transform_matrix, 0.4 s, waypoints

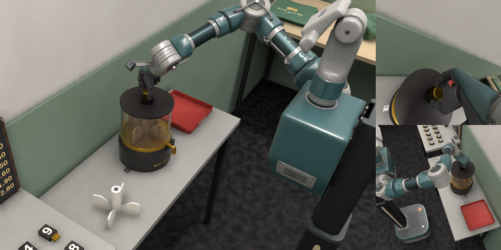R 593 -10 290, -1 1 -100, 83 -56 -1, 33, tips 15 22 124, 24 71 126, 6 71 126, -10 40 66, -21 39 60. Base. Camera -39 868 1054, 36 -68 -64, -84 -53 10
matrix: 0.556 0.831 -0.010 0.593 0.831 -0.556 0.006 -0.010 -0.001 -0.012 -1.000 0.290; gripper: 0.033; thumb: 0.015 0.022 0.124; index: 0.024 0.071 0.126; middle: 0.006 0.071 0.126; ring: -0.010 0.040 0.066; little: -0.021 0.039 0.060
base: 0.000 0.000 0.000

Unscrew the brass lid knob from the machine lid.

matrix: 0.997 0.082 -0.012 0.594 0.082 -0.997 -0.004 -0.011 -0.013 0.003 -1.000 0.291; thumb: 0.015 0.023 0.125; index: 0.024 0.070 0.125; little: -0.022 0.039 0.060
base: 0.000 0.000 -0.001
